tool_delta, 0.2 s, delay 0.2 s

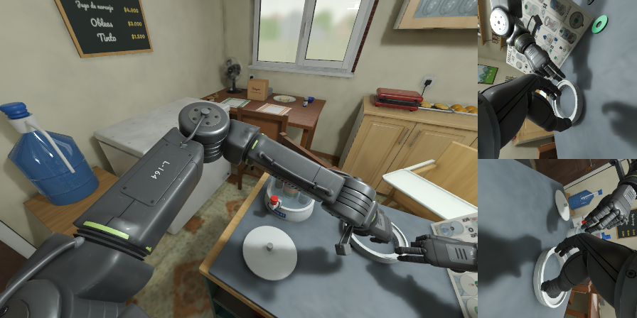R 445 460 213, 11 91 41, -96 0 27, 60, tips 12 3 104, 20 76 105, 6 76 105, -9 34 56, -18 33 50. L 302 409 251, 11 91 41, -97 0 26, 46, tips 13 -10 104, 20 -69 106, 5 -68 105, -9 -34 55, -18 -33 50. Base. Head 30 35. Camera 557, 0 58 81, 100 0 0

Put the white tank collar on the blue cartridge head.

R484494512t500500500i500500500m499500500r500500500l501500499 L490494521500500500501t500500500i500500500m500500500r500500501l500500500 B500500500 E499500
